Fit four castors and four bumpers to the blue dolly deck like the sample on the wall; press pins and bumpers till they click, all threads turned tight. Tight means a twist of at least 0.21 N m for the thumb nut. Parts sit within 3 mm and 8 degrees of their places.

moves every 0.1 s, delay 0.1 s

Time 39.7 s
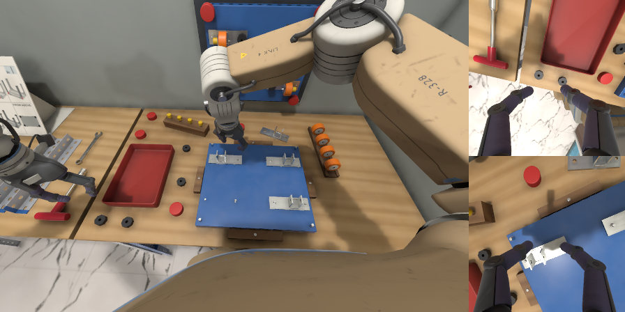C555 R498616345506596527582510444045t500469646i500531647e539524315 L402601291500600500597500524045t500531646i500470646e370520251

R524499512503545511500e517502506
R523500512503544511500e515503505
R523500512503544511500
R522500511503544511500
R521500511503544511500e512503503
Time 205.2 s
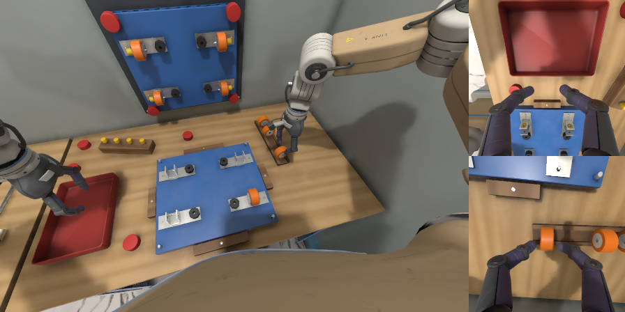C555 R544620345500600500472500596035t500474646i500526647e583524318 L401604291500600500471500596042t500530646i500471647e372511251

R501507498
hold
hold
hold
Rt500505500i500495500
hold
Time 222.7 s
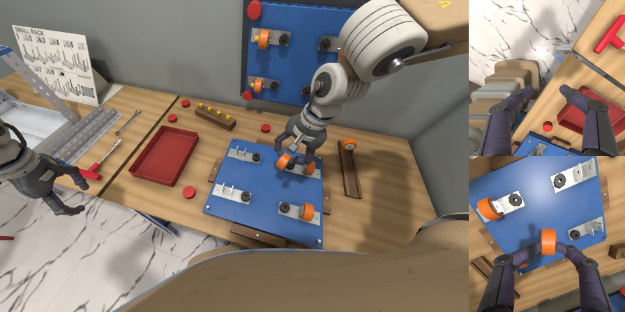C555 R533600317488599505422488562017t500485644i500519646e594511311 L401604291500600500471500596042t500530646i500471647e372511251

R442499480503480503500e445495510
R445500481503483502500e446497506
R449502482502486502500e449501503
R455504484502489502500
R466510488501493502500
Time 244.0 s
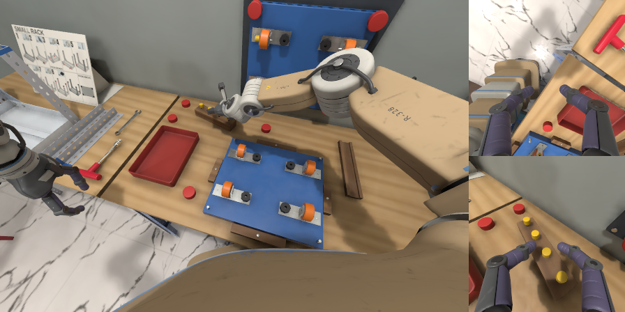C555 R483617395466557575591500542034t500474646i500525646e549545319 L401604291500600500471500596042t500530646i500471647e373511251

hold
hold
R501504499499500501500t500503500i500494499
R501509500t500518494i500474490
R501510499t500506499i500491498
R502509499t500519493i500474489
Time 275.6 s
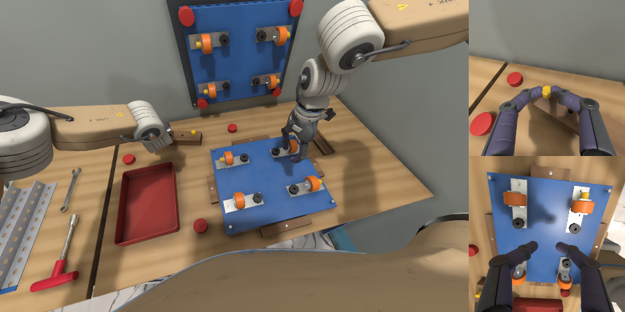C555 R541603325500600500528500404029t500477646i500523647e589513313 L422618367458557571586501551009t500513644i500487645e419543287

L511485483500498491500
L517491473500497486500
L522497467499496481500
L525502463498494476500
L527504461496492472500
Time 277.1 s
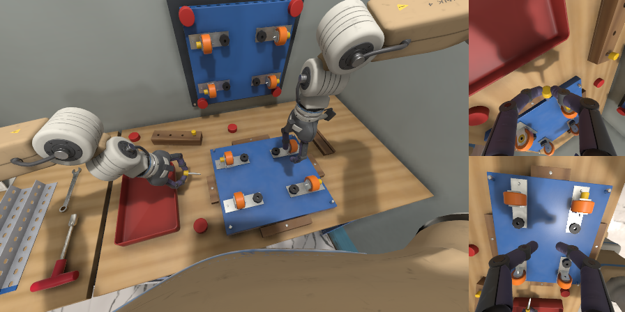C555 R541603325500600500528500404029t500477646i500523647e589513313 L458619317529588537507459591009t500513644i500487645e388551273

L531507459480489481500
L530506462483491485500
L528504469489495491500
L524503478495498496500
L521501487497500498500
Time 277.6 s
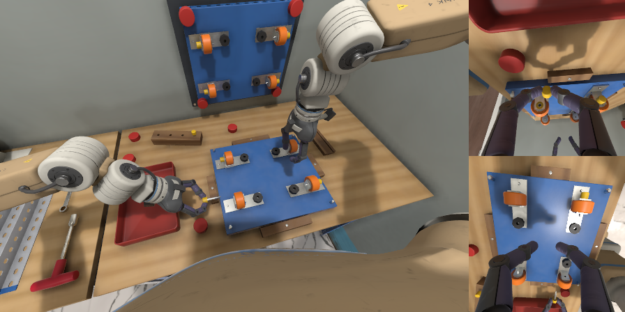C555 R541603325500600500528500404029t500477646i500523647e589513314 L477623295554583515478497597009t500513644i500487645e387562268

L515500496499500499500
L508499499
hold
hold
hold
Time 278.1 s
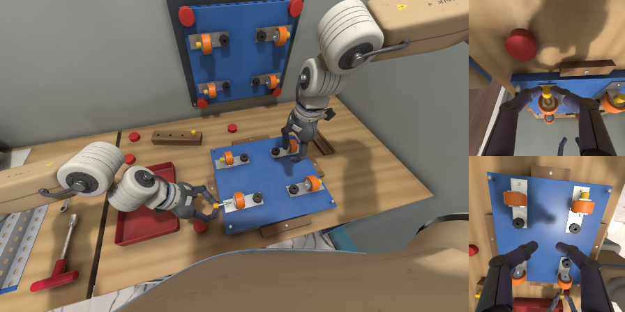C555 R541603325500600500528500404029t500477646i500523647e589513314 L483624292556582513477500597009t500513644i500487645e392564271

L500499499
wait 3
L501499500500501500500
L502500502500502500500
L503500502
L504499500
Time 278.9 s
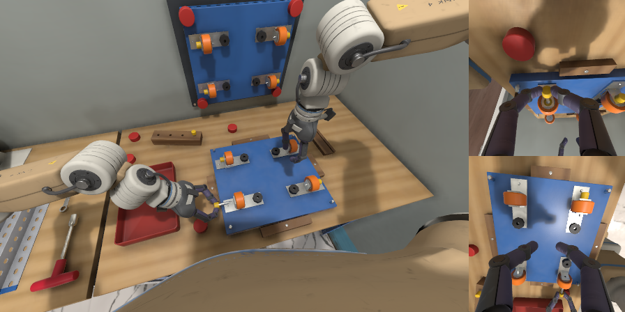C555 R541603325500600500528500404029t500477646i500523647e589513314 L484624292556582512479500598009t500513644i500487645e393564271

L504498499
L504498500
L504499500
L503499500
hold
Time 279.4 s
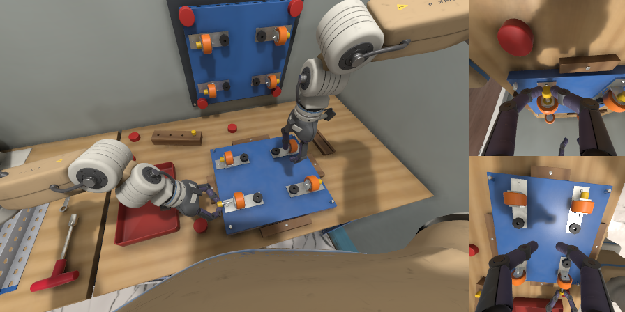C555 R541603325500600500528500404029t500477646i500523647e589513313 L486624293556582512479500598009t500513644i500487645e395565272

hold
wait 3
L505499500
L509499501
L511499501
L511498501
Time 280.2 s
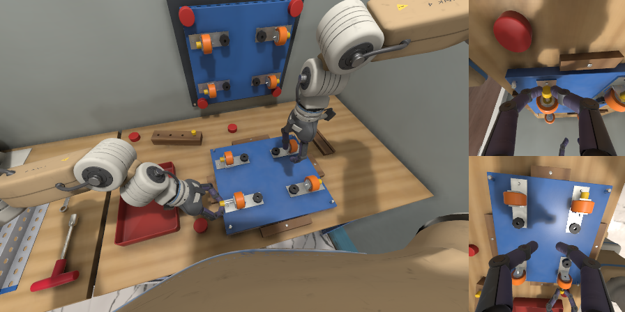C555 R541603325500600500528500404029t500477646i500523647e589513314 L489624293556582512479500598009t500513644i500487645e397565274

L512498502
L513498502
L514498502
L517498503
L516498503e512497507
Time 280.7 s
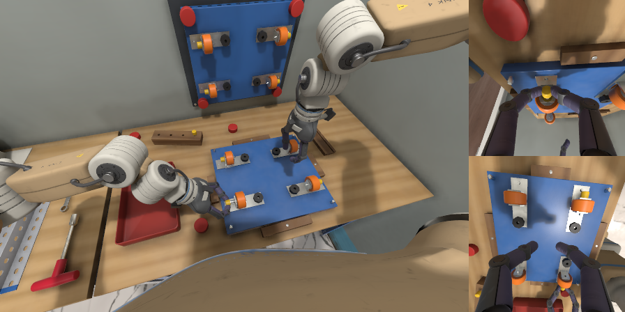C555 R541603325500600501528500404029t500477646i500523647e589513314 L494624295556582512479500598009t500513644i500487645e403565276

L514498502
L511498502
L511498502
hold
L511498501
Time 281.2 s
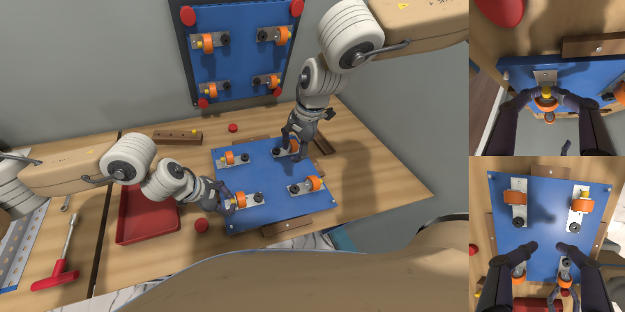C555 R541602325500600501528500404029t500477646i500523647e590513314 L497624296555583512479500598009t500513644i500487645e406564278

hold
L511498501501500499500
hold
R500499500 L510498501t500470482i500544468
R492500504502496502500 L505498500t500489495i500518492
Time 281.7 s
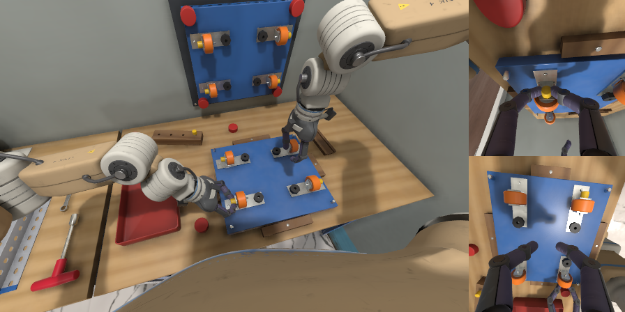C555 R541602326500600500528500404029t500477646i500523647e590513314 L497624295555583512479499598009t500513644i500487645e407563279

R481502509504491503500 L501498499t500501500i500500501
R470503514507484503500 L500498499t500503500i500498500
R461504518511478504500 L498497499t500504500i500496500
R455504521516472505500 L491491497500500500500t500519501i500482500
R452504521519467504500 L482484496500500501500t500520502i500478500
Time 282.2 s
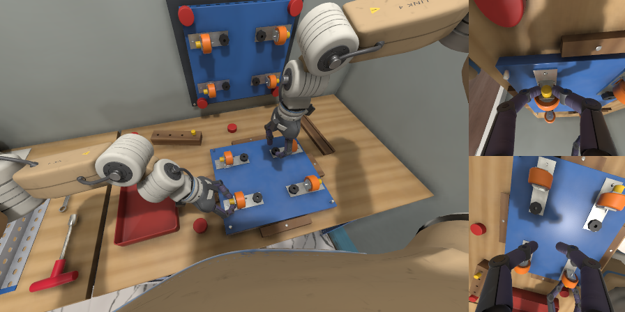C555 R528604332494599510548511413029t500477646i500523647e580514316 L495624295556582512479499598017t500516644i500483646e403564277

R453505520521465502500e471503504 L470483496499500504500t500513501i500485500
R455505520523465500500e473507504 L458485496498500506500i500494500
R457504520525466499500e474509503 L447486496498500509500t500501500
R457504519526467497500 L440487496497500512500i500501500
R457505519527468494500 L437487496496500514500e474463489
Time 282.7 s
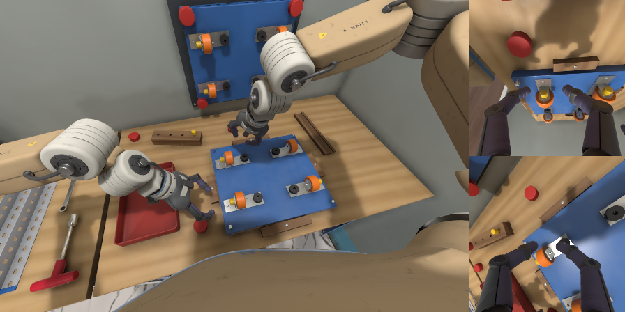C555 R505607343480592535585534460029t500477646i500523647e565517318 L481617294550586512479499598053t500534645i500465646e392554274

R456505520528469492500 L436486497496500515500e476453488
R454505522529471491500 L436487497496500516500e479447488
R453506523529474490500e465523496 L437487496496501516500e484451484
R454506522526478490500e468528495 L437487496496500516500e490458484
R457506520522483492500e473532495 L438487497496500515500e493458483
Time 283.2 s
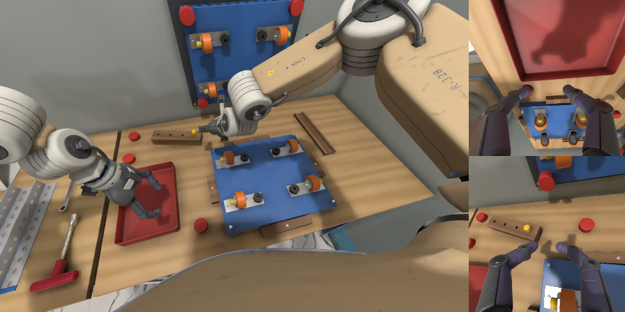C555 R478610357463570562592520533029t500477646i500523647e547524317 L443610292524597506479499598053t500535646i500465646e379531267

R464507518516489495500e480533495 L439487497496500514500e492464481
R472508514510494497500e483529494 L443487497497500512500e493472481
R483509509e488523495 L451489497498500509500e493482483
R492509504e494517497 L458491498499500506500e494489485
R499506501 L468493498499500504500e492497487
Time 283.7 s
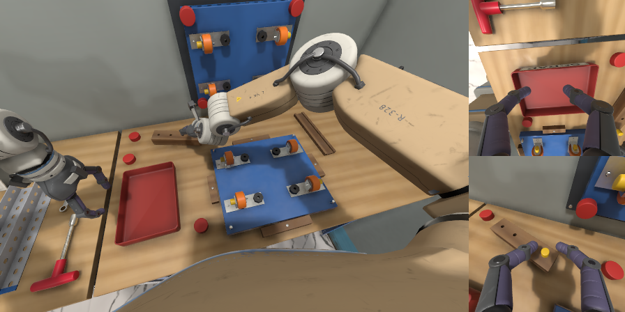C555 R460615366458558570586500552029t500477646i500523647e536539314 L412605291503600501479500598053t500535646i500465646e374515256

L477494498
L488496498
hold
L501498499
hold
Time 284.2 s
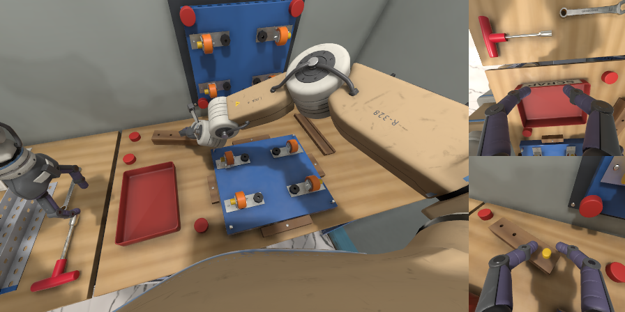C555 R460617366458558570586500552029t500477646i500523647e536541314 L401603291500600500479500598053t500535646i500465646e371514250

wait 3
R502499499
R504499500 L503498500
hold
L503499500
hold
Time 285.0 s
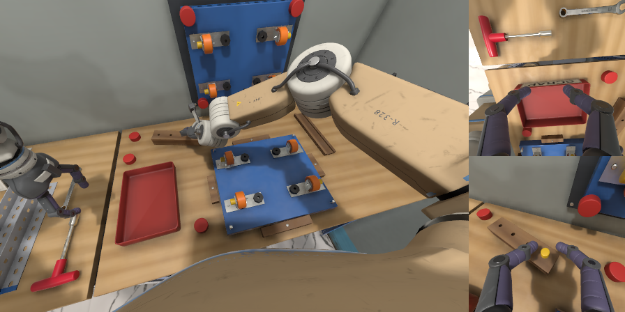C555 R460617367458557570586500552029t500477646i500523647e536541315 L401603291500600500479500598053t500535646i500465646e371514251

hold
R500506498e500512499
R499513497e499519498
R501514497e497517497
R501511498e497512497
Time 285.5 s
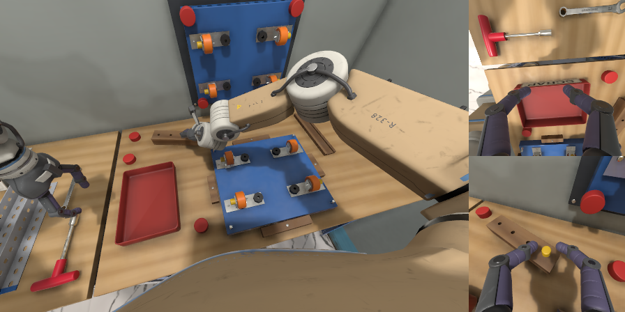C555 R460620366458557570586500551029t500477646i500523647e536544314 L401603291500600500479500598053t500535646i500465646e371514251

R501504499
R502501498
hold
hold
Rt500504500i500495500
hold
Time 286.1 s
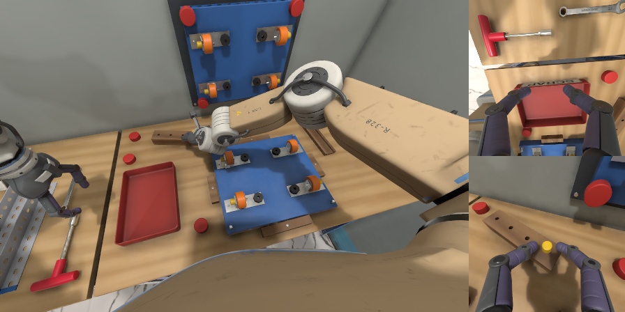C555 R460623366458557570586500552029t500477646i500523647e536547314 L401603291500600500479500598053t500535646i500465646e371514251

Rt500504500i500495500
Rt500504500i500495500
Rt500504500i500495500
Rt500504500i500495500
Rt500499500i500499500
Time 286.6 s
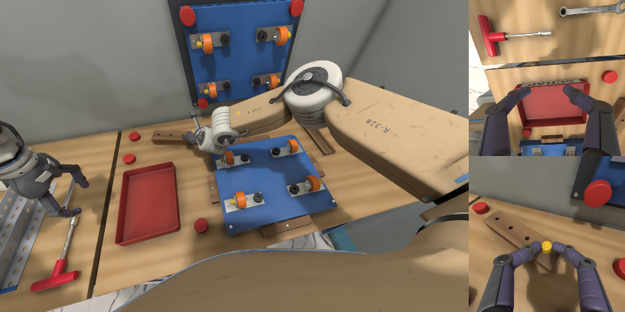C555 R460623366458557570586500552016t500483646i500516647e536547314 L401603291500600500479500598053t500535646i500465646e371514251

Rt500516493i500476488
Rt500531481i500456468
Rt500541470i500448451
R501497499t500539471i500448452
R501491499
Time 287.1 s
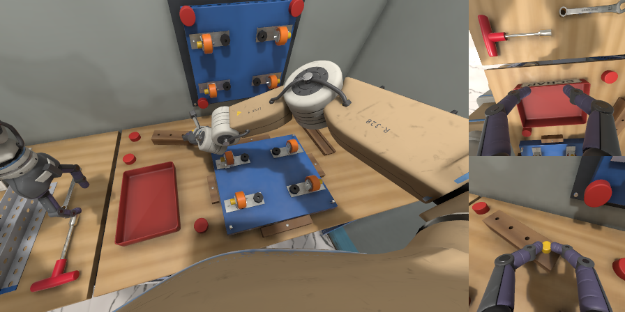C555 R460623366458557570586500552010t500486644i500513645e536547314 L401603291500600500479500598053t500535646i500465646e371514251

R501485499t500538473
R502482499
R503481499
R510481499498501502500
R520481498495503504500
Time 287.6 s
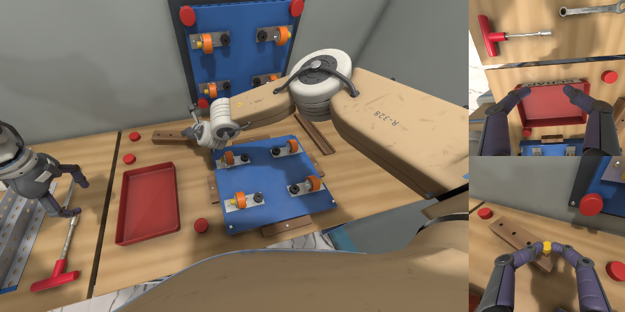C555 R460617366458557570586500552009t500487644i500513645e538542315 L401603291500600500479500598053t500535646i500465646e371514251

R534487497490505508500
R545493496486506511500
R553496496482509514500
R556497495479511516500
R556499495476512517500
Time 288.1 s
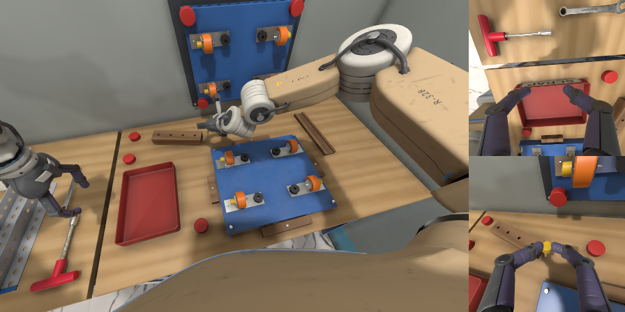C555 R479611364454564562588524540009t500487644i500513645e560536321 L401603291500600500479500598053t500535646i500465646e371514251

R556499495474514516500
R554499495473515515500
R553499495472515514500
R549500496473515512500
R546499496474515511500
